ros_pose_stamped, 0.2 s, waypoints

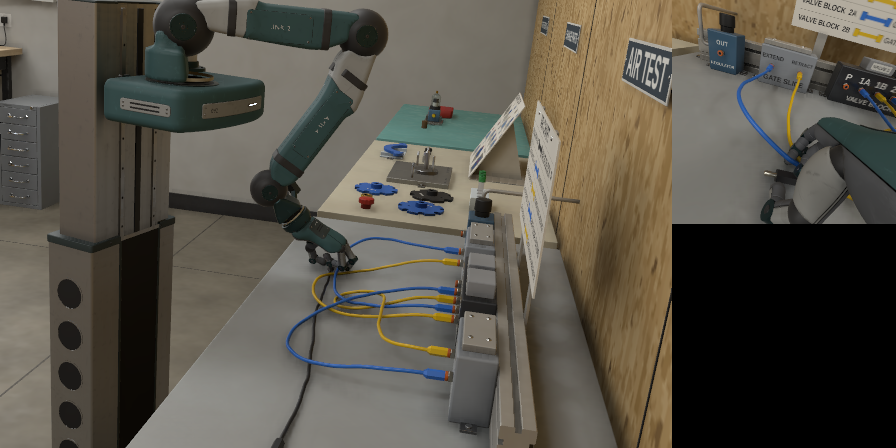R 314 212 2, -3 45 -89, 100 5 -1, 15, tips 17 26 107, 17 70 108, 6 43 75. Base. Camera 978 -1271 582, -39 88 -28, 90 43 9
pose: {position: {x: 0.3139, y: 0.2118, z: 0.0022}, orientation: {x: -0.671, y: -0.704, z: -0.155, w: 0.171}}
gripper: {position: 0.0154}
thumb: {thumb_x: 0.0174, thumb_y: 0.0261, thumb_z: 0.1068}
index: {index_x: 0.0171, index_y: 0.0698, index_z: 0.1083}
middle: {middle_x: 0.0063, middle_y: 0.0433, middle_z: 0.0750}
base: {forward: 0.0000, left: 0.0000, turn_left: 0.000}

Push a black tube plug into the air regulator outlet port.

pose: {position: {x: 0.3053, y: 0.2094, z: -0.0029}, orientation: {x: -0.668, y: -0.707, z: -0.154, w: 0.172}}
thumb: {thumb_x: 0.0171, thumb_y: 0.0257, thumb_z: 0.1071}
index: {index_x: 0.0172, index_y: 0.0702, index_z: 0.1079}
middle: {middle_x: 0.0063, middle_y: 0.0430, middle_z: 0.0753}
base: {forward: -0.0001, left: 0.0000, turn_left: 0.000}
